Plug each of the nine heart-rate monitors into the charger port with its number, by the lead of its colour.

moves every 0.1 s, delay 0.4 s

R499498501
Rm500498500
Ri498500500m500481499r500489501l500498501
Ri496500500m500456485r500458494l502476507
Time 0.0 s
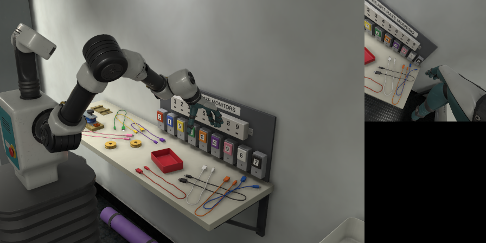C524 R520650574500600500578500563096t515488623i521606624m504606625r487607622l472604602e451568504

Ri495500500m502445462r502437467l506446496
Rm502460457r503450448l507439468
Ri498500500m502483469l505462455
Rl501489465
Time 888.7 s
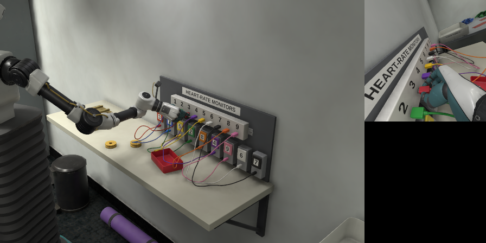C524 R508694710571545554559503419003t510535622i515562626m507545562r490544555l478542551e399679653

R502499510t508527489
R503498510
R503496509501499499500
R504494508
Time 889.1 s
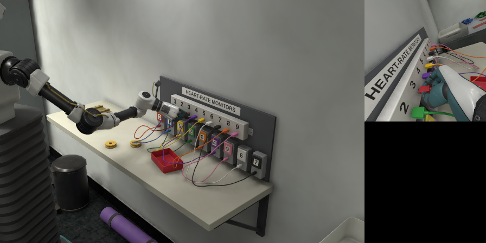C524 R508694710571546553559503419002t510536622i515563626m507545562r490544555l478542551e399679653

R504493508
R504495508
R504497508
R504499508
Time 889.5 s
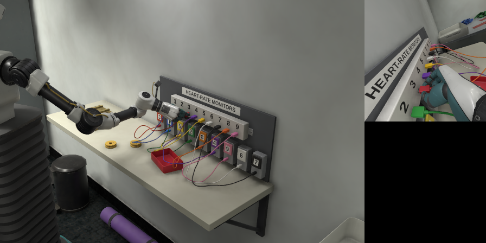C524 R508694710571546553559503419002t510537622i515563626m507545562r490544555l478542551e399679654

R504500508
R503499509
R503497509
R503496509
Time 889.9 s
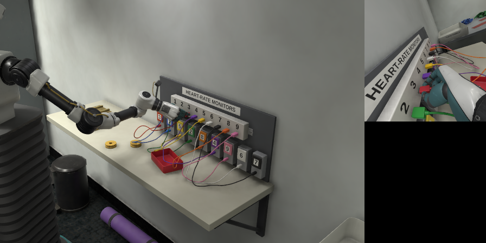C524 R508693710571546553559503419002t509537622i515563626m507545562r490544555l478542551e399679653

hold
hold
R502494510
R501493511
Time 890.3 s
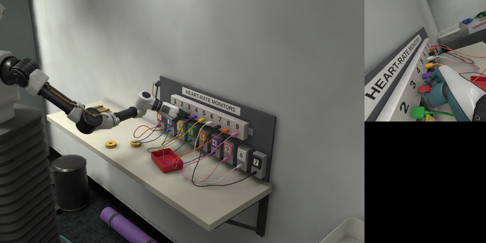C524 R508694710571546553559503419002t509537622i515563626m507545562r490544555l478542551e399679654

R501494511
R501496511
R501498511
R502499511
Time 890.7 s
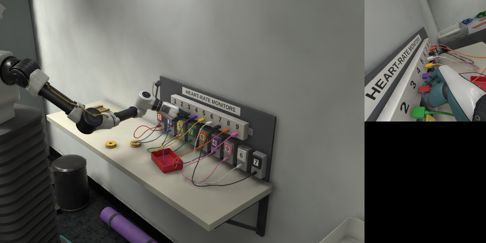C524 R508693710571546553558503419002t509537622i515563626m507545562r490544555l478542551e399679654

R503497510
R503495509
R504494509
R504493509
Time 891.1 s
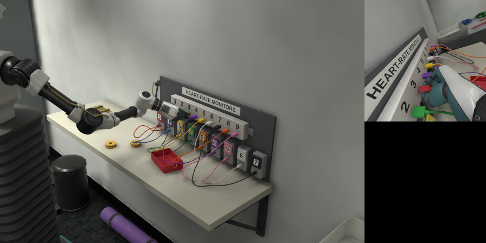C524 R508693710572546553558503419002t509538622i515564627m507545562r490544555l478542551e399679654

R504494508
R504497508
R504499508
R504499509
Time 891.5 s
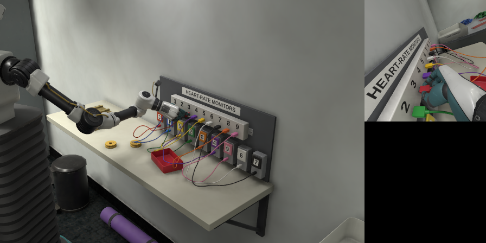C524 R508693710572546553558503419002t510538622i515564627m507545562r490544555l478542551e399679654

R503498509
R503496510
hold
hold
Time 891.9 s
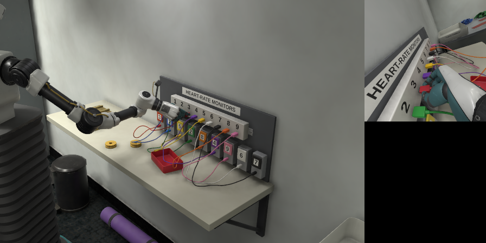C524 R508693710571546553558503419002t509538622i515564627m507545562r490544555l478542551e399679654

hold
R499496504500495498500
R496496501500493497500
R496497501500494498500
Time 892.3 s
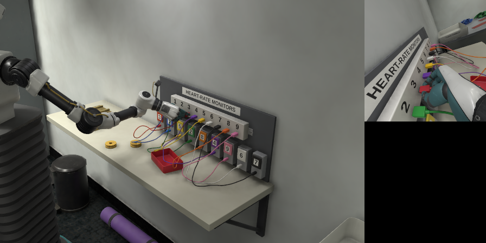C524 R508693710572546553558503419002t509538622i515564627m507545562r490544555l478542551e399679654

R496496503
hold
hold
hold
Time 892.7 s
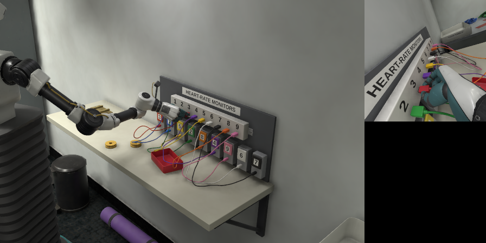C524 R507694710570545556562501422003t511537622i515564627m507545562r490544555l478542551e400679650

R497495504501498499500t506525489i507465484r500500501
Rt505515494i505474490m500499503r500498502l500499501
Rt503499500i501493497m500499507r500498507l500499503
Rt502490502i499503499m499499510r500498506l500499505
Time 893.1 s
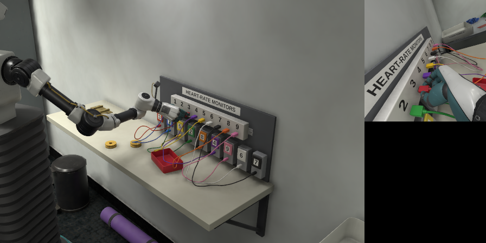C524 R507694710569545556563501422003t512537623i515564627m507545562r490544555l478542551e400678648

R498494504t500489501i495504498m499500509r500499505l501499504
Rt500490501i497503499m500500502r500500504
Rt500496500m500500502r500500504l500500502
Rt500500501r500500505l500500502
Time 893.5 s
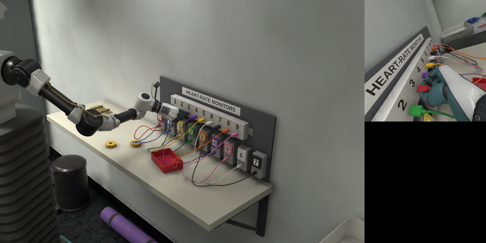C524 R507694710569545557563501423003t515536623i521564627m507544566r490542558l478541552e400678647

Rt500501500r500499505
R499499499i500497499l500500502
R499499498500499500500
R498500498i500497499l501499501
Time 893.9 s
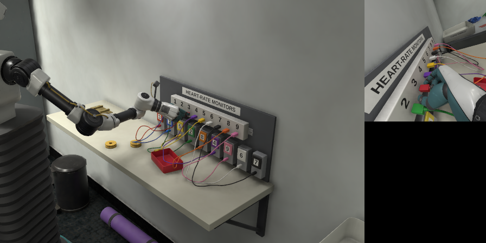C524 R506693711568544558564501423017t515525624i514570625m506543573r490541565l478540557e400678648

R498500497499498499500i500497500
R498500497i500497500r500500499
R498500496
R498500497500499500500
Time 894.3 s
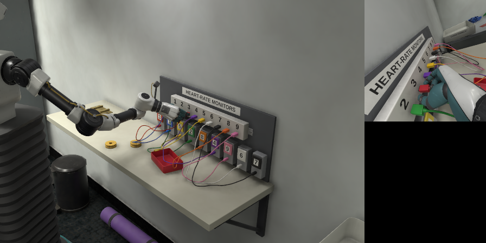C524 R507693710568544558565501424015t515526624i514569625m506543574r490540569l478540559e400678647

R498500497500498500500r500500499
Ri501500500
Ri500501500r500501499
Rr500501499
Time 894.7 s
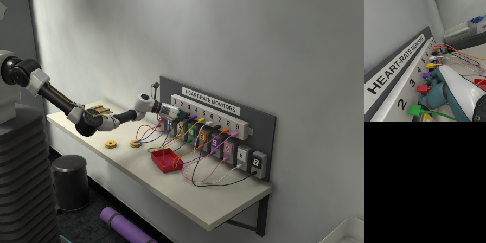C524 R506694709567544559566500425014t515526624i515567625m506543574r490540568l479539559e400677645

Rr500501499
Rt500502500i500499500
Rt500505500i500496500
hold
Rt500504500i500496500
Rt500504500i500501500
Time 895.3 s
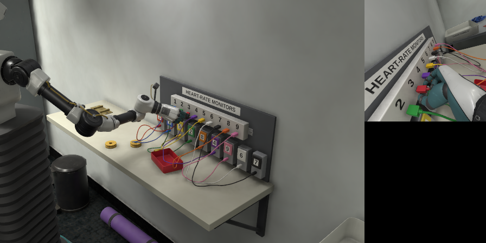C524 R506694709566544560567500426015t515526624i515568625m506543574r490540566l479539559e400677643

Rt500504500i500501500
Rt500504500
Rt500504500
Rt501507498i501491498m500500499r500500499
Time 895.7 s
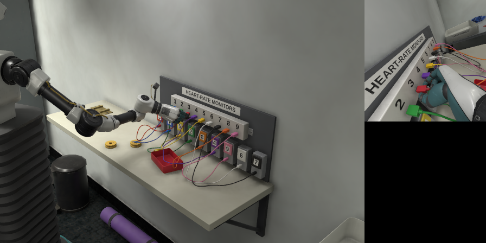C524 R506694709566544560567500426008t515531624i515565626m506543574r490541566l479539559e400677643

Rt502519492i503479493m500500497r500500497l500501498
Rt503530486i505469487
Rt504530486i506469486m500500497r500500497l501500497
Rm500500497r500500497l501500498
Rm500500497r500500497l501500498
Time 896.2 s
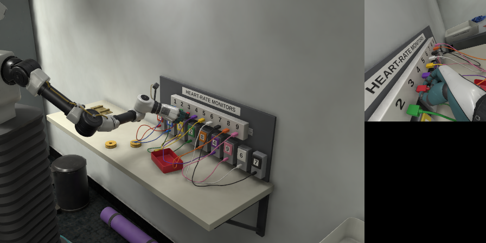C524 R506694709566544560567500426004t515535624i515565625m506543574r490541566l479539559e400677643

Rm500500497r500500497l500500498
Rt504530486m500500497r500500497l500500498
R499498500
R500498501500502500500m500500497r500501497l500501498
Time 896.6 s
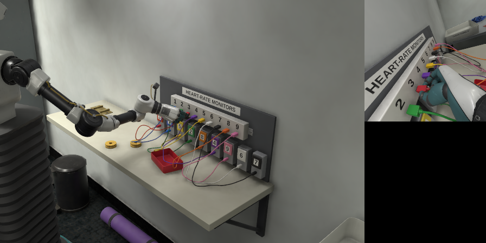C524 R506694709566544560567500426003t515536624i515563625m506544570r490540562l479540556e400677643

R501498502501503500500
R502498504501504501500
R503498505501504501500m500501498r499501499l500501499
R504497506501504501500
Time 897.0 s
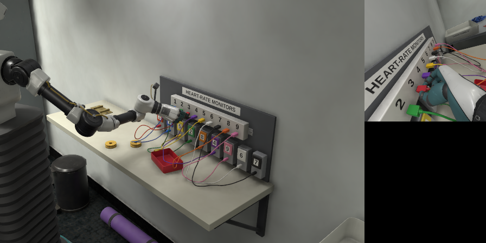C524 R506694709566544560567500426003t515536624i515563625m506544567r490540559l479540554e400677643

R505496507500503500500
R504497507500502500500r500501499
R504500507
R504502506
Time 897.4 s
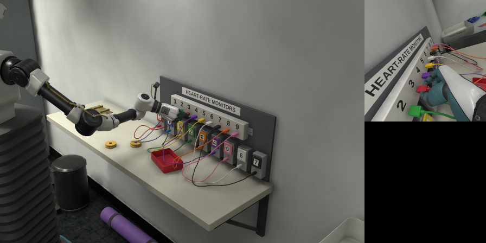C524 R506694709569544557563502422003t513536624i515563625m506544564r490542557l478541552e400678647

R504503506
R505502506500501500500
R505499506
R506497506
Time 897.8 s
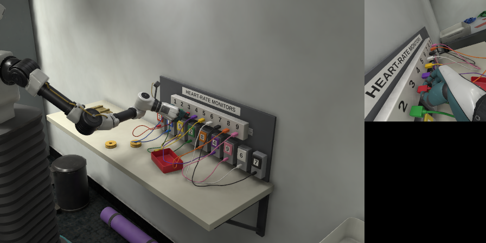C524 R507694710570545555561502421003t512537623i515564625m506545563r490543556l478541551e399679650

R506495506501500499500
R507497505
R507499505
R507501506500501499500
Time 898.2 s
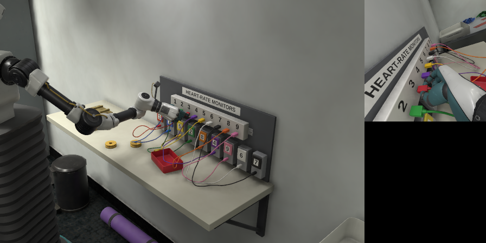C524 R507694710571545555560503420003t513537623i515564625m506545563r490543556l478541551e399679651

R507503506
R507501506
R506499507
hold
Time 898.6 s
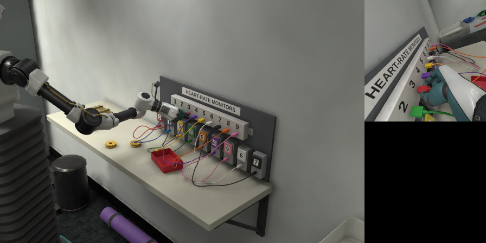C524 R507694710571544555560503420003t512536623i515563625m506545563r490543556l478541551e399679651

hold
hold
R506497506
R506496507
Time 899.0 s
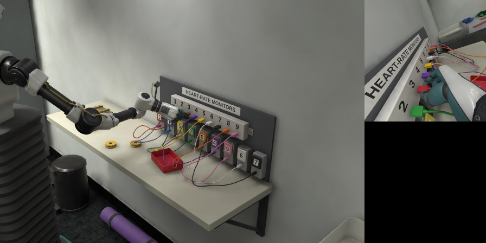C524 R507694710571544554559503419003t512536623i515564625m506545563r490543556l478541551e399679653

R506498507
R506500507
R506502507
R506503507
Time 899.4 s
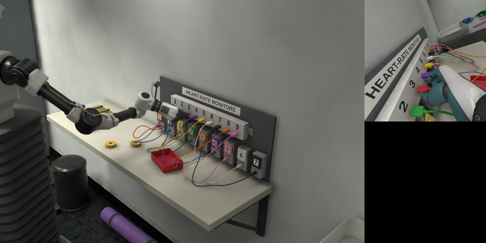C524 R507694710571545554559503419003t512536623i515564625m506545563r490543556l478541551e399679653

R506501507
R507499506
R507497506
R508497505
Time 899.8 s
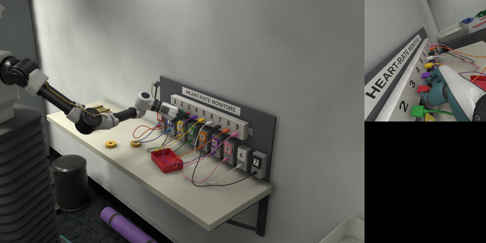C524 R507694710572544554559503419003t512537623i515564625m506545563r490543556l478541551e399679653

hold
R507501505
R507503505
R507504505
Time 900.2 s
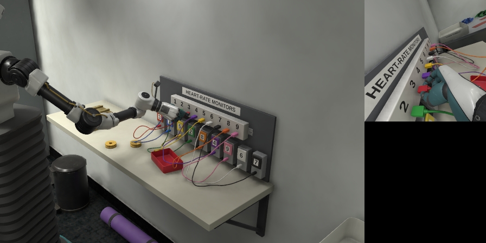C524 R507694710572545554559503419003t512536623i515564625m506545563r490543556l478541551e399679653

R507502506500500500500
R507500506
hold
R507500506
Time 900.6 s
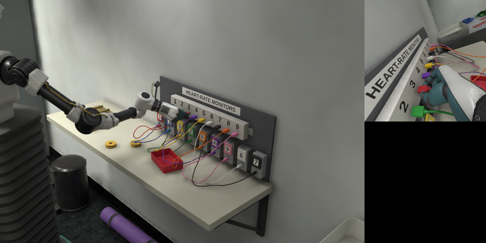C524 R507694710572544554559503419003t512536623i515563625m506545563r490543556l478541551e399679653

hold
hold
R505500503499496499500
R503501500499493498500
R501501498499492498500
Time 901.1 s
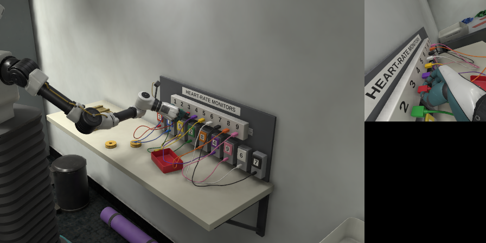C524 R507694710571545554559503419003t512536623i515563625m506545563r490543556l478541551e399679653

R499500497499494498500
R498499498499496499500
R498499499
R498499499
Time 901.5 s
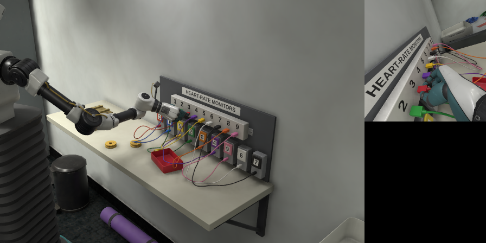C524 R507694710569544558564502423003t514535624i515563625m506545563r490543556l478541551e400679649

hold
hold
hold
R499499500t503528488i505474489m500500501r500500501
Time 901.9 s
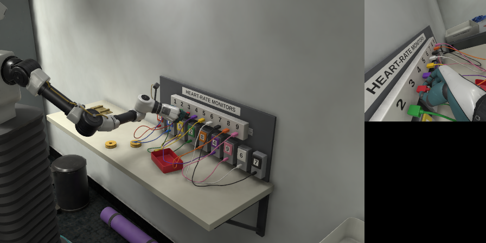C524 R507694709566544560567500426004t515535624i515562625m506545563r490543556l478541551e400677643

R500498500t501513495i502486496m500498503r500499502l500500502
R500497500498500502500t500496500i500501500m500499508r500498505l500499503
R500495500496500504500t500490501i500507501m500499506r500498508l500498505
R499494500495500505500t500490500i500508500m500500504r500499507
R498493499495500505500t500492500i500506500m500500502
R497493500495500506500t500497500i500502500m500500502r500500502l501500502
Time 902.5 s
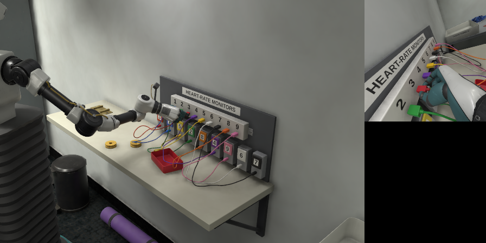C524 R507694709566544560567500426004t515534624i515562625m507544564r490542557l478541552e400677644

R497492500495500506500t500501500m500500502
R498493500495500505500t500501500i500499500m500500502l500500502
R498494499495500505500t500501500m500500502l500500502
R498493499495500505500m500501502
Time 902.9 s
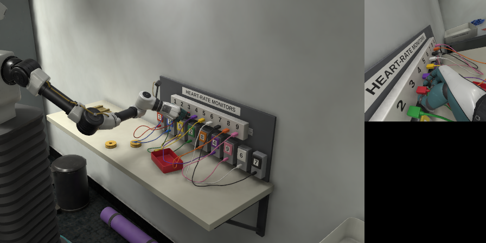C524 R507693709564552557567500426017t515524624i515570625m507543570r490540565l478539557e401675644

R498492499495500506500
R497493498494500506500
R496491497494500506500
R494488494493500507500
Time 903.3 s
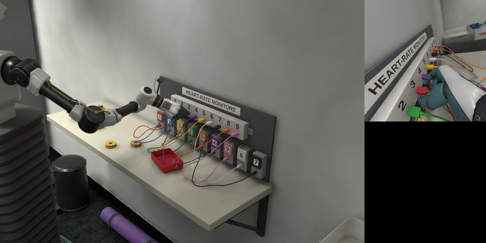C524 R506692709559560554567500426017t515524624i515570625m507543573r490540566l478539559e403674646

R493484490492500508500
R492482488492500509500
R491482487492500509500
R492483488492500508500
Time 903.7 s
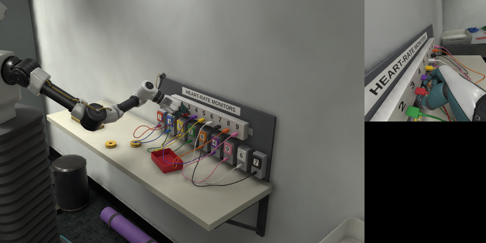C524 R505690708554569549567500426017t515524624i515570625m507544574r490540566l479539560e405672648

R493486490493500507500
R495491494
hold
hold
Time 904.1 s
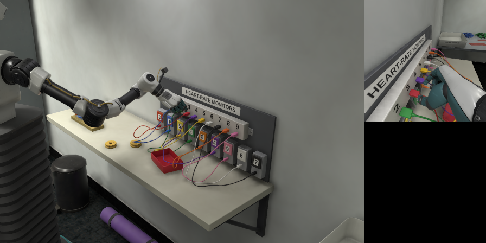C524 R502684703545579541567500426017t515524624i515570625m507544574r490540566l479539560e408666646

hold
R495495498496500499500t500487500i500513500
R490492495492500498500t500485500i500515500
R486490492489500497500
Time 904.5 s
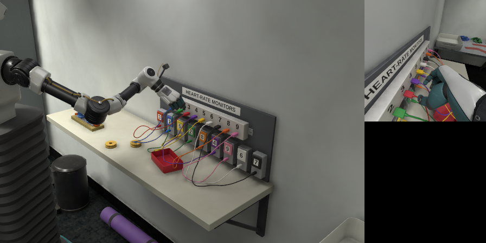C524 R501681700540584536567500426017t515524624i515570625m507544574r490540566l479539560e410663645

R484490491488500496500
R482490489487500494500
R481490488485500493500
R480491487484501492500
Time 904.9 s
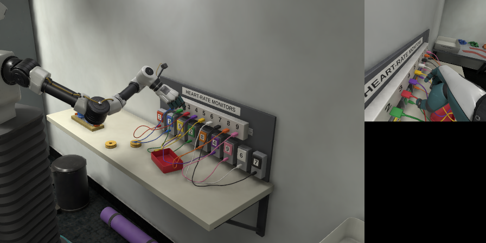C524 R499680699541586530567494426035t515513625i515582625m507544574r490540566l479539560e410663645

R479491488484501492500
R479492488484501491500
R479493487483500490500
R479494487484500489500
